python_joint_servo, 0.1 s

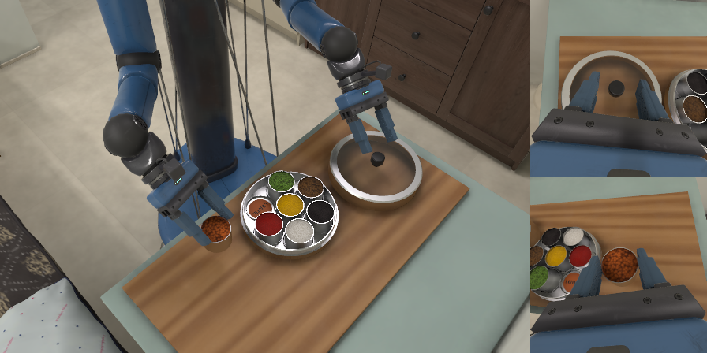R joints 20 -13 125 38 -74 135, 484 -224 902, 71 37 -61, 46 -89 0, 56. L joints -12 -24 131 -13 -56 -164, 452 178 888, 79 2 -61, 3 -100 0, 58. Torso joints 650. Camera 897 -353 1613, -53 30 -80, 48 88 1
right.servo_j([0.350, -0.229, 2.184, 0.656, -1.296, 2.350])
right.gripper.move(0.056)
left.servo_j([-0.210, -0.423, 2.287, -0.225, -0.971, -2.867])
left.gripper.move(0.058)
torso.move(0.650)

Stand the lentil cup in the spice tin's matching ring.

right.servo_j([0.249, -0.282, 2.228, 0.678, -1.297, 2.329])
right.gripper.move(0.045)
